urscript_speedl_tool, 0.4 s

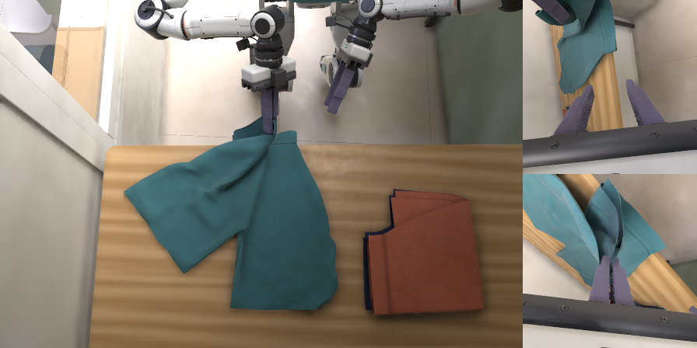R 24 1085 404, 3 73 -68, 79 40 47, 3. L 186 1126 481, -34 58 -74, 0 79 62, 56. Base. Camera 1193, 0 97 25, 100 0 0

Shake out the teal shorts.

speedl(in_tool([0.009, 0.078, 0.055, 0.00, 0.04, -0.66]), a=5) # right
rq_move(255) # right
speedl(in_tool([0.000, 0.000, 0.000, 0.00, 0.00, 0.00]), a=5) # left
rq_move(143) # left
set_base([0.000, 0.000, 0.000])
